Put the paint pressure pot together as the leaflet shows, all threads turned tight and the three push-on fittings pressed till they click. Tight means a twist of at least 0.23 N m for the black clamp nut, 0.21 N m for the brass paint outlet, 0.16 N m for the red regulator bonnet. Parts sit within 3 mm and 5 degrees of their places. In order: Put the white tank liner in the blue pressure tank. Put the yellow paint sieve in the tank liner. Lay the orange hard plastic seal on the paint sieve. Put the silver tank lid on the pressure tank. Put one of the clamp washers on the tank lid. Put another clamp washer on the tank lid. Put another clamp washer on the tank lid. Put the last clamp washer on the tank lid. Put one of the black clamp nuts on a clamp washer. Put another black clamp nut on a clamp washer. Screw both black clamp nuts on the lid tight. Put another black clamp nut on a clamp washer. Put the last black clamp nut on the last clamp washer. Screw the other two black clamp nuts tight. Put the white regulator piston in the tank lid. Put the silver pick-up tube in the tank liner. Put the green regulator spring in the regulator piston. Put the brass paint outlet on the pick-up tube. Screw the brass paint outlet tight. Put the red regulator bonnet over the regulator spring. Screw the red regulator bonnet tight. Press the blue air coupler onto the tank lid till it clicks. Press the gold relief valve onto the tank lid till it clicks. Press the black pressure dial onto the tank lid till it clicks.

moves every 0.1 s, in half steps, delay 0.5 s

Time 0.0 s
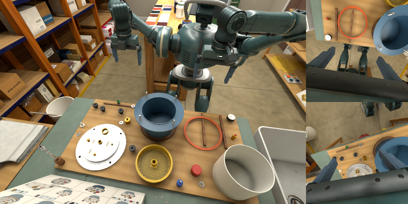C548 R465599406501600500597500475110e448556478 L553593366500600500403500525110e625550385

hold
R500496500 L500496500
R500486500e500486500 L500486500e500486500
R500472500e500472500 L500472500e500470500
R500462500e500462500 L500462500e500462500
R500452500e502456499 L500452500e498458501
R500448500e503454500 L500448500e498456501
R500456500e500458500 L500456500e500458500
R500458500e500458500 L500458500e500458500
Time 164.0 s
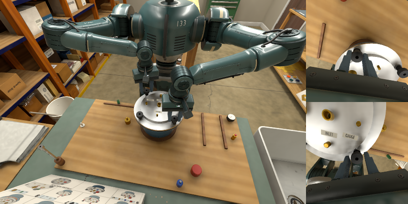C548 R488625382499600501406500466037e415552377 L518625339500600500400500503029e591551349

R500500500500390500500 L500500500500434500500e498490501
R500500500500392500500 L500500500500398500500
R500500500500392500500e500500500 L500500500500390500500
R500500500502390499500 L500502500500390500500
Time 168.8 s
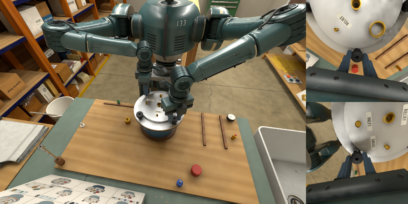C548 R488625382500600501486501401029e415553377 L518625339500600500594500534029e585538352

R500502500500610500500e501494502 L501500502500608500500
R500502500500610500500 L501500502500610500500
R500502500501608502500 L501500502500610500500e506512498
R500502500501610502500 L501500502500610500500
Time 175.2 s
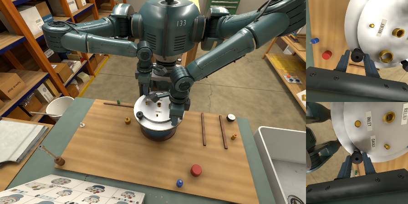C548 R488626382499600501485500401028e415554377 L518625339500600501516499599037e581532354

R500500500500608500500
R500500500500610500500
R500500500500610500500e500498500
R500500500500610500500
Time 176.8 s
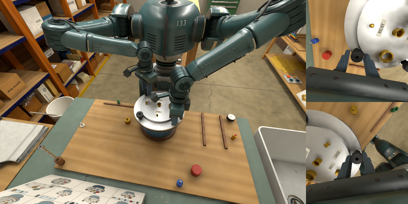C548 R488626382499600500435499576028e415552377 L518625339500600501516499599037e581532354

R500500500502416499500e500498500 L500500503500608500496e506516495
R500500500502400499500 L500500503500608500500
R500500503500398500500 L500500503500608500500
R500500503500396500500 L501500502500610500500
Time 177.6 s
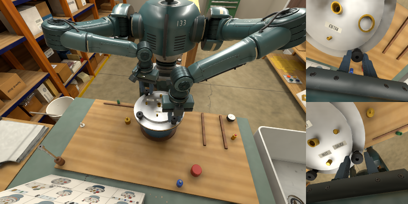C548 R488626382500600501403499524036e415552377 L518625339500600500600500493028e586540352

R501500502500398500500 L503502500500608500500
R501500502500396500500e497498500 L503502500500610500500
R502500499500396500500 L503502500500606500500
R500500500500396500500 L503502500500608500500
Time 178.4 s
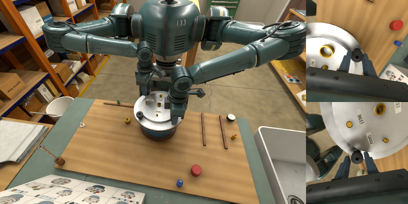C548 R488626383499600501477501403036e415554377 L518625339500600500485500401028e589547350

R500500500500562500500 L502502499500610500500
R500500500500596500500 L502502499500608500500
R500500500500602500500e503494500 L502502499500608500500e500506500
R500500500500602500500 L502502499500608500500
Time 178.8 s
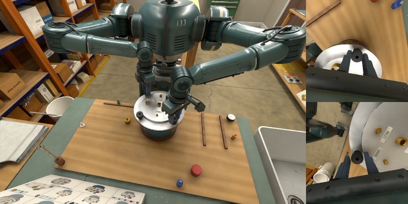C548 R488626383499600501544501410036e415554377 L518625339500600501423500436028e590549349

R500500500500604500500 L500502497500594500510
R500500500501604502500 L499502498500516500508
R500500500501604502500e504494499 L500502500500434500500e498492501
R500500500500604500500 L500500500500398500500
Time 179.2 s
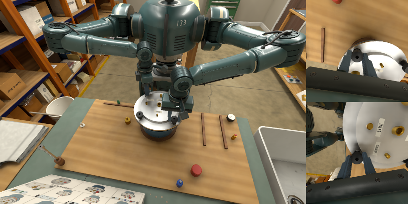C548 R488626382500600501520501402029e415555377 L518625339500600501401500513028e591552349

R500500500500474500500 L500500500500526500500
hold
hold
hold
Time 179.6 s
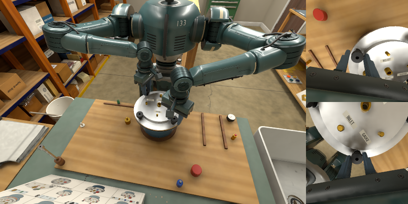C548 R488626382500600501437501422029e415554377 L518626339500600501416500554036e591554349

hold
R500500500500516500490
R500500500500534500500
R500500500500540500500
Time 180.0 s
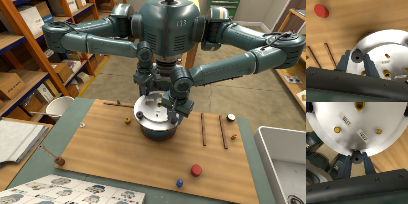C548 R488626382499600501439501421029e415554377 L518626339500600501417500556036e591554349

R500500500500538500500
R500500500500524500500
hold
hold
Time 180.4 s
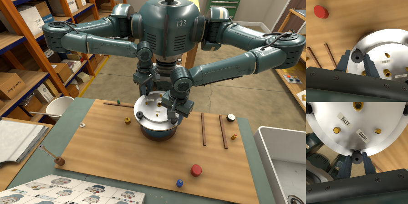C548 R488626382500600501433501426029e415554377 L518626339500600501417500556036e591554349

R500500500500510500500
R500500500500518500500
R500500500500522500500
R500500500500520500500
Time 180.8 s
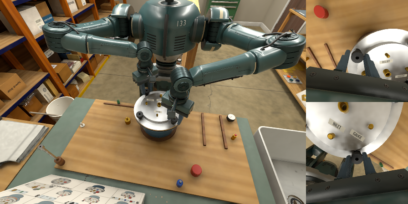C548 R488626382500600501419500442028e415554377 L518626339500600501417500556036e591554349

R500500500500514500500
hold
hold
R500500500500502500511
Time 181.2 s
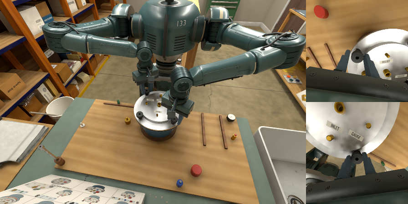C548 R488626382500600501414500448028e415554377 L518626339500600501417500556036e591554349

hold
hold
hold
hold
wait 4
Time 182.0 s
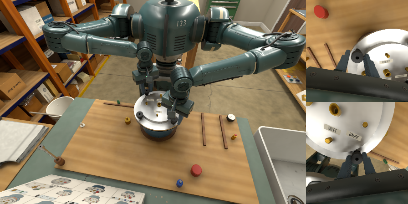C548 R488626382500600501411500455028e415554377 L518626339500600501417500556036e591554349

hold
R500498500 L500500500500494500500
R500488500 L500500500500458500500
R494478499500500500489 L500500500500418500500
R479466495500498500500 L500500500500400500500
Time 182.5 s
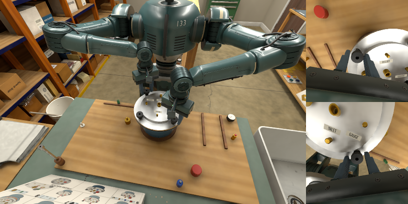C548 R488626382500600501411500455039e415554377 L518626339500600501417500556036e591554349

R460460489 L500500500500396500500e497484502
R436478482500498500500 L498500501499398498500
R416502479e425510571 L498500501499398498500
R405524477500498500500e427520580 L500500500500396500500
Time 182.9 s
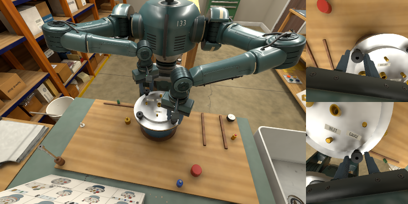C548 R488624382500600501410500455039e415554377 L518626339500600501407500536036e591553349

R405534477 L500500500500398500500
R405540477501498502500 L500500500500398500500
R405542477 L500500500500396500500
R405540477498498501500 L500500500500398500500e497486502
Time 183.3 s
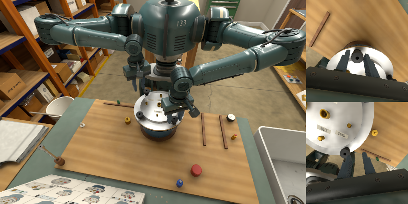C548 R480618380500600501411500454028e405551386 L518626339500600500405500469036e590551349

R404540476498496501500 L500500500500396500500
R405540477 L500498500499398498500
R405540477 L502500499499396498500
R405540477498498501500 L500500500500396500500e495484504
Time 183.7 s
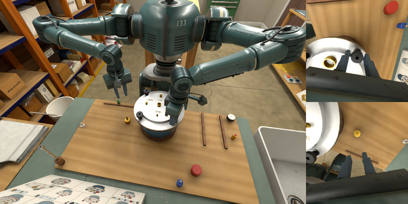C548 R456626374500600501412501453028e390558403 L518626339500600501464501407036e590549349

R406540476 L500500500500396500500
R405540477500498500500 L500500500500396500500
R408540478 L500500500500398500500
R416544479498498501500e500504503 L500500500500398500500e491482504
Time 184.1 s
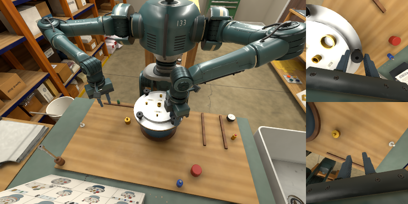C548 R435635369500600501413501452028e383563419 L518626339500600500540500409036e589547350

R426546482 L500500500500396500500
R448536486498498501500 L500500500500396500500
R471526491 L500500500500398500500
R489514495 L500500500500398497500e485478506
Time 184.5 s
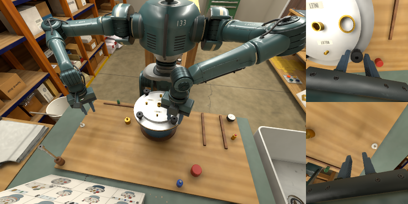C548 R414644363501600501413501450028e381567427 L518626339500600501593500464036e588544350

L500500500502396499500
L500498500500396500500
L500500500500412500488
L500500500500486500500
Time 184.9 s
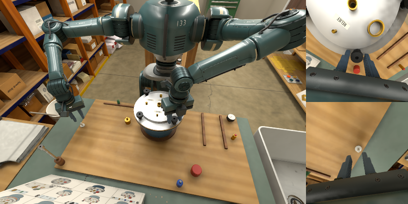C548 R400653360500600501414501449028e381568427 L518626339500600500591500541036e586540351

L500500500500568500500
L500500500500604500500e508516494
L500500500500610500500
L500500500500610500500
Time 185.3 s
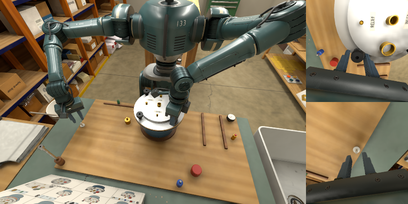C548 R399654360500600500414500449028e381569426 L518626339500600501545499589036e584536353

L500500500500608500500
L500500500501608502500
L501500502501610502500e508514497
L501500502501610502500
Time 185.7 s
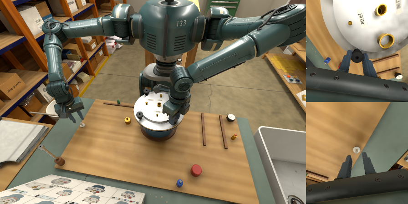C548 R399654359500600500414500449028e381568426 L518626339500600501576499565029e585538352

L501500502501610502500
L501500502501610502500
L501500502501610502500
L503500500501610502500e506512498
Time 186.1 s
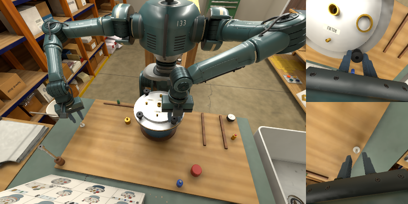C548 R399654359500600500414500449028e381568426 L518626339500600501599500488029e587542351

L503500500500610500500
L503500500500610500500
L502500499502610499500
L502500499502610499500e502508499
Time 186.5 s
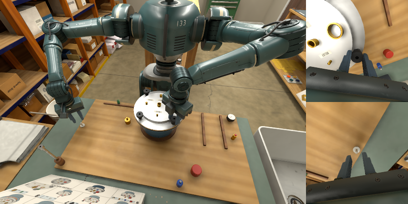C548 R399654359500600500414500449028e381568426 L518626339500600500558500418029e588546350

L502500499500610500500
L502500499500610500500
L500500500500612500500
L501502502502610499500e502506499
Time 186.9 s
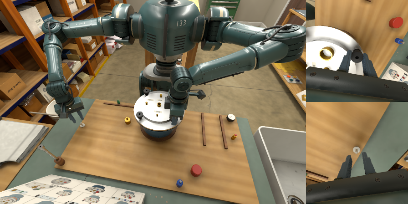C548 R399654359500600500414500449028e381568426 L518626339500600500478500402029e590549350

L501502502502610499500
L501502502502614499500
R500500500 L500502500500612500500
L500500500500612500500e502506499
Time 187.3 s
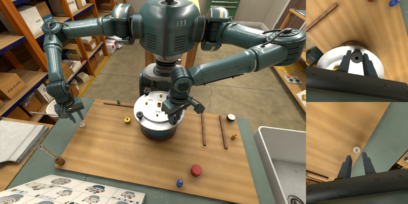C548 R399654359500600500414500449028e381569426 L518626339500600500419500442030e590551349

L500500500500604500500
L500500500500566500500
hold
L500500500500506500500
